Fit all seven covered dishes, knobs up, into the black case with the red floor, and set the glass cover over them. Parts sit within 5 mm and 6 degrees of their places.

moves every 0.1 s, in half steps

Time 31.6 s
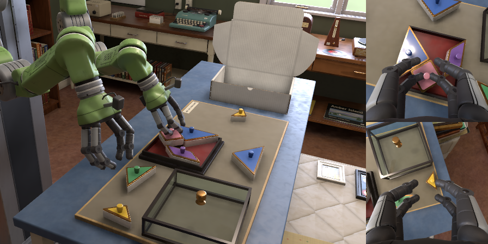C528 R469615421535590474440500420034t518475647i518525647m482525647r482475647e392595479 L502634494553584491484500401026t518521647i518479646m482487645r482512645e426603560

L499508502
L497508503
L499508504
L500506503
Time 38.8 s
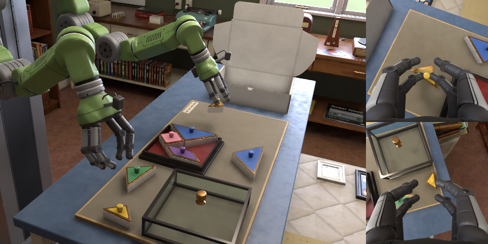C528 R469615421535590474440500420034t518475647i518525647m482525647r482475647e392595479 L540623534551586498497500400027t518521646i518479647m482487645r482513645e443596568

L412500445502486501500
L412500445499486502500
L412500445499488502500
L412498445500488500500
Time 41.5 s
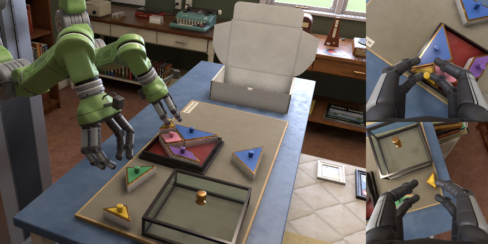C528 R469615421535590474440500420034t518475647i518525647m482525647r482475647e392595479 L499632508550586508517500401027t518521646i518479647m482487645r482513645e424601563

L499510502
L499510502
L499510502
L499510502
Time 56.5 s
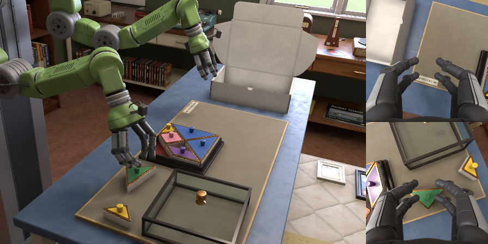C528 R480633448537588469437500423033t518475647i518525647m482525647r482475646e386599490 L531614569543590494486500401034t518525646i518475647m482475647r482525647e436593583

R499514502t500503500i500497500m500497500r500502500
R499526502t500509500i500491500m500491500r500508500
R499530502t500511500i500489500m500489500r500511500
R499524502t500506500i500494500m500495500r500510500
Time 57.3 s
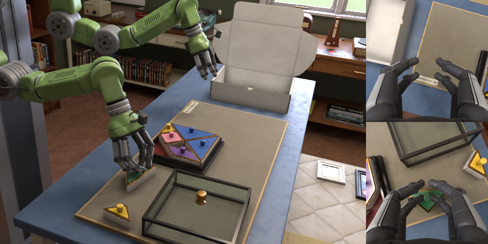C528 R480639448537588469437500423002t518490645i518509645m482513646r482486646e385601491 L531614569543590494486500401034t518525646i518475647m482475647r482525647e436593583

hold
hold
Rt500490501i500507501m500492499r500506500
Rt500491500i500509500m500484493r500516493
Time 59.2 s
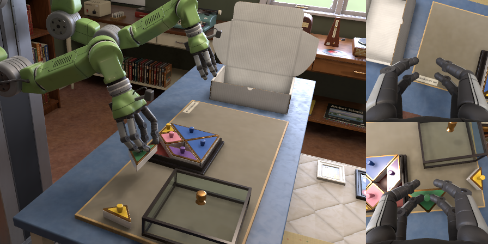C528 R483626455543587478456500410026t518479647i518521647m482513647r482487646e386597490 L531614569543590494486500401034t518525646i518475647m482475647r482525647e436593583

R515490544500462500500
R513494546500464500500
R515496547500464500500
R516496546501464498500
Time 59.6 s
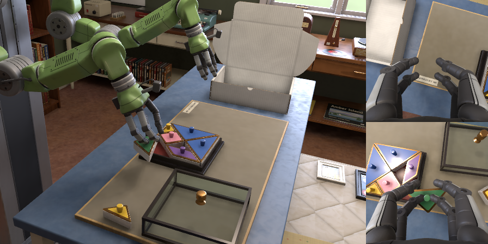C528 R487624466548588492484499401026t518479647i518521647m482512647r482487646e387597491 L531614569543590494486500401034t518525646i518475647m482475647r482525647e436593583

R515498544501462498500
R513500546500462500500
R513502546500464500500
R513502543500466500500
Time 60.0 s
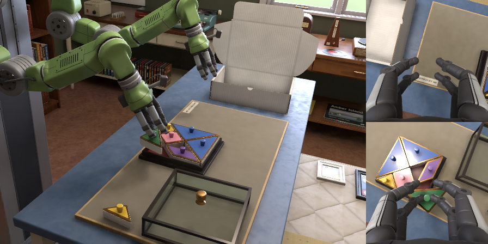C528 R490624476548587505511499401026t518479647i518521647m482513647r482487646e390596491 L531614569543590494486500401034t518525646i518475647m482475647r482525647e436593583

R511504536502468501500
R509504532502472501500
R506510524500482500500
R503514515501488498500
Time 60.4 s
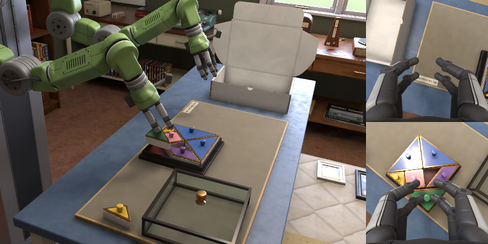C528 R493626483546588514530499405026t518479647i518521647m482513647r482487646e393596490 L531614569543590494486500401034t518525646i518475647m482475647r482525647e436593583

R499510507
hold
hold
hold
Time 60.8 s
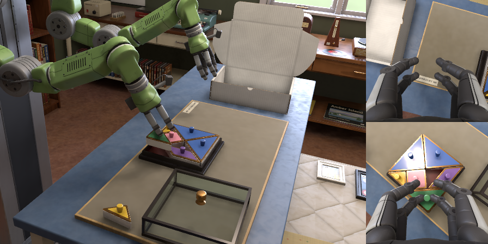C528 R493628484546587516532500405026t518479647i518521647m482513647r482487646e392597490 L531614569543590494486500401034t518525646i518475647m482475647r482525647e436593583

R498500499
R498502499
R498504499
R497506500
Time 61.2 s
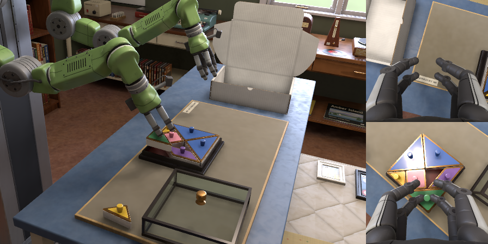C528 R493628484546587516532500405026t518479647i518521647m482513647r482487646e392597490 L531614569543590494486500401034t518525646i518475647m482475647r482525647e436593583

R497508500
R497510500498498499500
R497510500
R497510500
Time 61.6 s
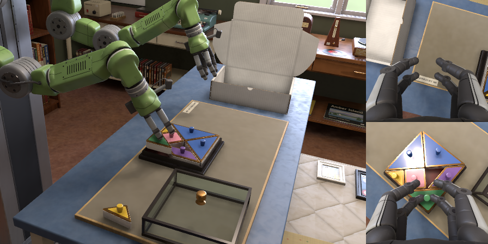C528 R493631484546587515533499406026t518479647i518521647m482513647r482487646e392598490 L531614569543590494486500401034t518525646i518475647m482475647r482525647e436593583

R497510500
R497510500
R497508500
R497508500
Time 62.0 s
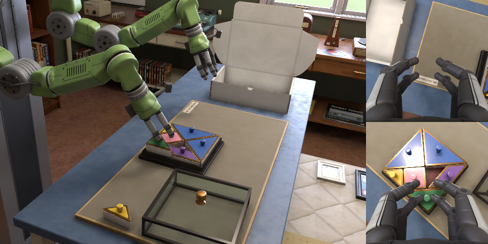C528 R493633484546587515533499406026t518479647i518521647m482513647r482487646e391599491 L531614569543590494486500401034t518525646i518475647m482475647r482525647e436593583

R498510499
R498510499
R497510500
R497508500
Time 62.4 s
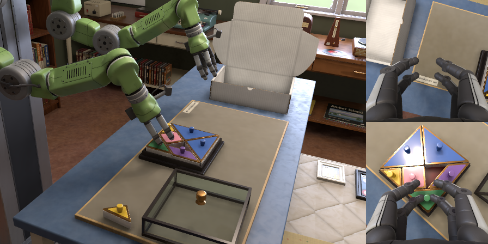C528 R493635484546587515533499406026t518479647i518521647m482513647r482487646e391599491 L531614569543590494486500401034t518525646i518475647m482475647r482525647e436593583

R497504500
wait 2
R497502500m500493497r500507497
Rm500499500r500501500
Rt500499500i500501500m500501500r500499500
Rt500498500i500502500m500501500r500498500
R499500502t500497500i500503500m500502500r500498500
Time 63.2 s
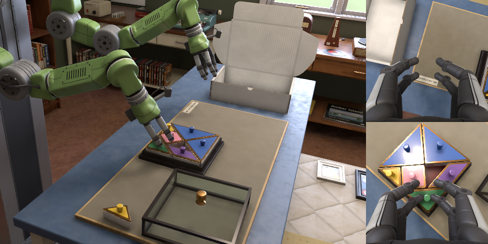C528 R493636484546587515533499406028t518478647i518522647m482514647r482485646e391600491 L531614569543590494486500401034t518525646i518475647m482475647r482525647e436593583

R498494499t500496500i500504500m500503500r500497500
R495474488500504500500t500496500i500504500m500510500r500490500
R491456471500508500500t500499500i500502500m500511500e505490494
R484460439502516501500m500508500e502492489
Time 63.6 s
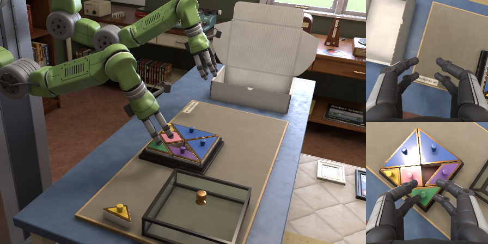C528 R492631480547587514529499404035t518474647i518526647m482523647r482477646e391598490 L531614569543590494486500401034t518525646i518475647m482475647r482525647e436593583

R478478409502522501500i500499500e500496482
R473492394500524503500
R470498392499524502500
R471500393500526500500
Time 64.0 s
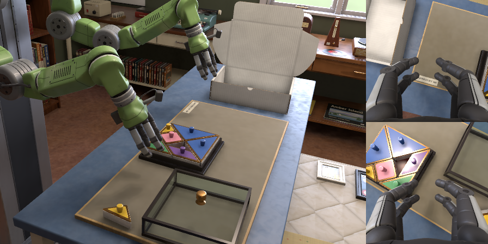C528 R488629461547588507515500401034t518475647i518525647m482525647r482475646e391598486 L531614569543590494486500401034t518525646i518475647m482475647r482525647e436593583

R471500393500526500500
R473498394498526499500
R471500393498526499500
R471500393498526499500
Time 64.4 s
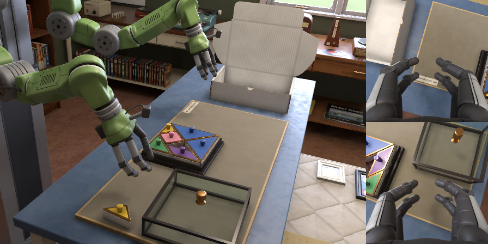C528 R481629435548588498494501400034t518475647i518525647m482525647r482475646e391597481 L531614569543590494486500401034t518525646i518475647m482475647r482525647e436593583

R471500393498526499500
R473500397498524499500
R474506408498522499500
R480516432498516499500
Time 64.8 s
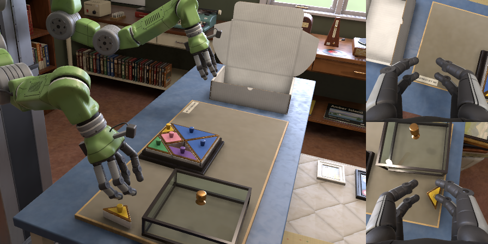C528 R476630415548587490478501402034t518475647i518525647m482525647r482475646e392596474 L531614569543590494486500401034t518525646i518475647m482475647r482525647e436593583

R486522458497510497500
R494516482498506499500
R498504496
hold
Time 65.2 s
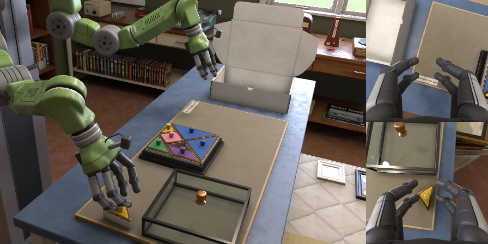C528 R475633411548587488475501403034t518475647i518525647m482525647r482475646e392596472 L531614569543590494486500401034t518525646i518475647m482475647r482525647e436593583

hold
hold
hold
R500498503
hold
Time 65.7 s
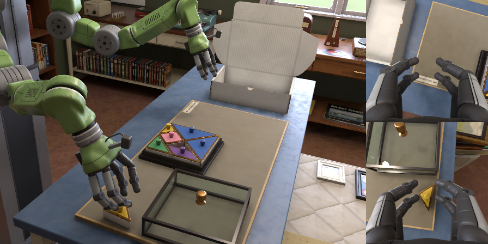C528 R475633411548587488475501403034t518475647i518525647m482525647r482475646e392597472 L531614569543590494486500401034t518525646i518475647m482475647r482525647e436593583

hold
hold
R499510502498500499500t500506500i500494500m500494500r500505500
R499522502t500511500i500489500m500488500r500511500
R499528502t500503499i500495499m500495499r500505499
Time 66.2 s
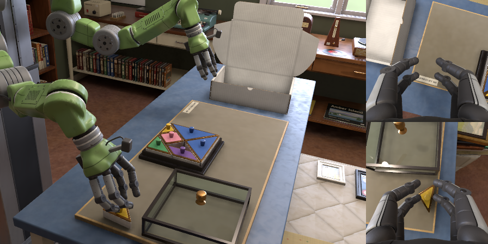C528 R475636411549586488475500403020t518482647i518518647m482519647r482481647e392598473 L531614569543590494486500401034t518525646i518475647m482475647r482525647e436593583

R497522500t500512495i500482493m500481492r500519493e499516502 Le503498500
R497512500t500503500i500497500m500496500r500503500
Rt500502501i500498501r500501501
Rt500499502i500503503m500505502r500495502
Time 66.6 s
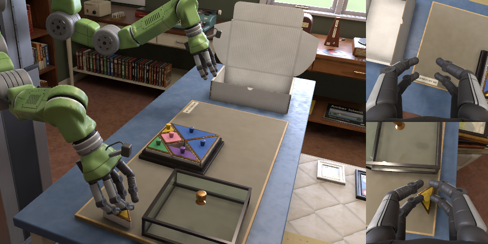C528 R475639411549586487475500403010t518486646i518512646m482514647r482485646e392600473 L531614569543590494486500401034t518525646i518475647m482475647r482525647e436593583

Rt500505498i500491497m500490496r500510496
Rt500517492i500475487m500474486r500526487
Rt500523488i500468480m500465480r500535481
Rt500516492i500478487m500470483r500530484
Rt500486503i500513504m500485493r500515493
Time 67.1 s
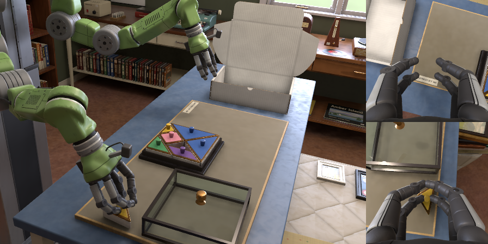C528 R475639411549586488475500403000t518493643i518503642m482512645r482488645e392600473 L531614569543590494486500401034t518525646i518475647m482475647r482525647e436593583

hold
Rt500487503i500513504
Ri500512503
hold
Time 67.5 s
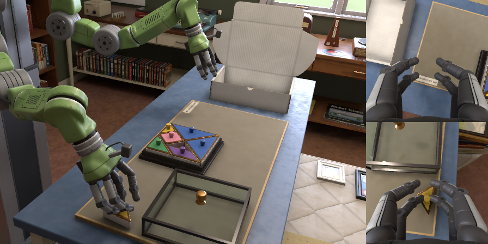C528 R475639411549586487475500403021t518479646i518516646m482512645r482487645e392600473 L531614569543590494486500401034t518525646i518475647m482475647r482525647e436593583

hold
hold
hold
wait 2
R499480502e501486498 Le497492500
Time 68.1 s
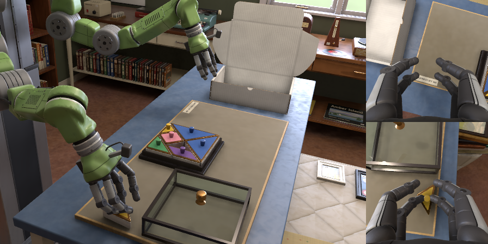C528 R475639411549586488475500403026t518479647i518520647m482512645r482487645e392600473 L531614569543590494486500401034t518525646i518475647m482475647r482525647e436593583

R497460503
R501436508498498499500
R506428521
R520430544500496500500
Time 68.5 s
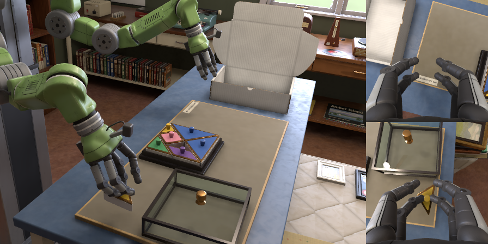C528 R476626414549586487476500403026t518479647i518521647m482512645r482487645e392595473 L531614569543590494486500401034t518525646i518475647m482475647r482525647e436592583

R529452567
R537476585502496501500
R541490591500496500500
R541498593500496500500
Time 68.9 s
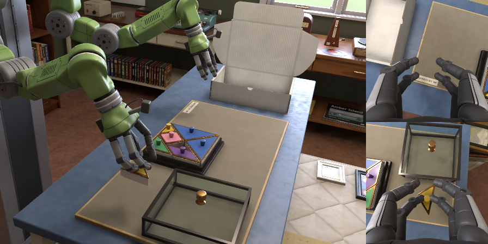C528 R485621431549586488478499402026t518479647i518521647m482512645r482487645e394593478 L531614569543590494486500401034t518525646i518475647m482475647r482525647e436592583

R539498592500496500500
R541500591501496498500
R541500591501496498500
R541498591500496500500
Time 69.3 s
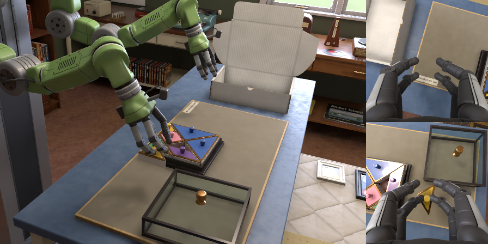C528 R493622450549586490481499402026t518479647i518521647m482512645r482487645e395593484 L531614569543590494486500401034t518525646i518475647m482475647r482525647e436592583

R541498591500496500500
R541498591501496498500
R539498589501496498500
R539498589500496500500e530500521 Le503498500
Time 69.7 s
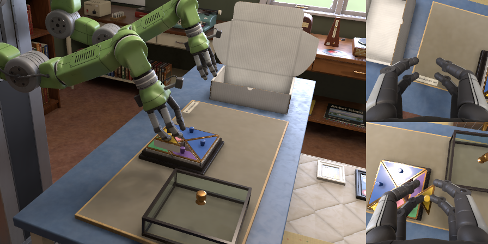C528 R502621469550586491483499401026t518479647i518521647m482512645r482487645e399592489 L531614569543590494486500401034t518525646i518475647m482475647r482525647e436592583

R537502585500496500500
R531510574
R524516558501496498500
R514524536
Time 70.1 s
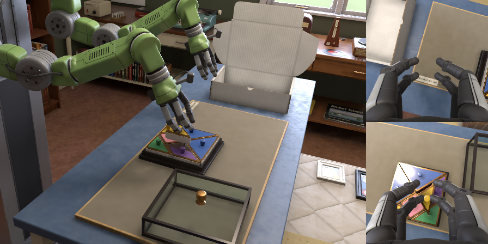C528 R509624483550586492485499401026t518479647i518521647m482512645r482487645e404592493 L531614569543590494486500401034t518525646i518475647m482475647r482525647e436592583

R505526515
R499518504
hold
hold
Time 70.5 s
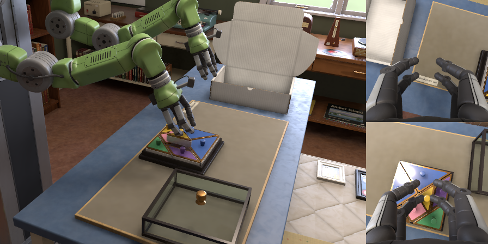C528 R509628484550586492486500401026t518479647i518521647m482512645r482487645e404594493 L531614569543590494486500401034t518525646i518475647m482475647r482525647e436592583

hold
hold
R497498497
R495498496
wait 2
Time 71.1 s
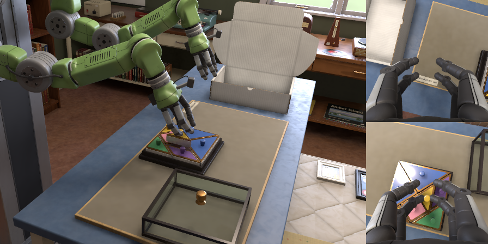C528 R509627483550586493486500401026t518479647i518521647m482512645r482487645e403594493 L531614569543590494486500401034t518525646i518475647m482475647r482525647e436592583

hold
R498500499
R501502498502502501500
R501504498
R501506498
